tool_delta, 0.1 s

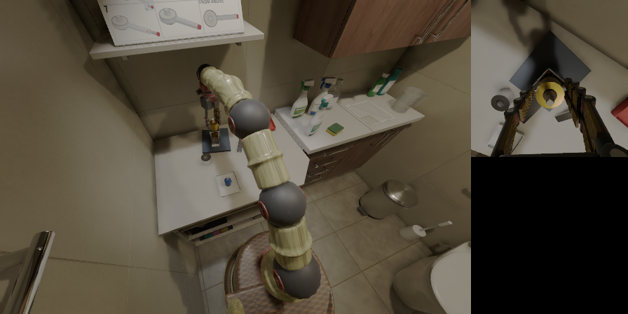R -127 603 714, 0 100 1, 62 0 78, 59. Base. Camera 756, 0 79 61, 100 0 0

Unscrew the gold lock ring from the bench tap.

R501500500500500533477
